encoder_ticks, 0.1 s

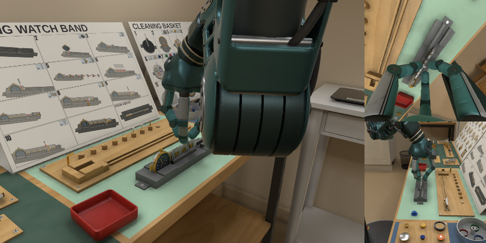R joints 75 5 111 32 -90 133, 228 -330 66, 0 0 -100, -94 35 0, 16, tips 0 -15 152, 13 8 153, -15 9 153. Torso joints 779. Base. Camera 88 206 295, 25 -90 -35, -96 -28 3
2901,2103,3306,2406,1030,3556,16,0,-15,152,13,8,153,-15,9,153,779,0,0,2048

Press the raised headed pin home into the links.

2912,2102,3333,2412,1002,3562,15,0,-15,152,14,8,153,-13,8,153,779,0,0,2048
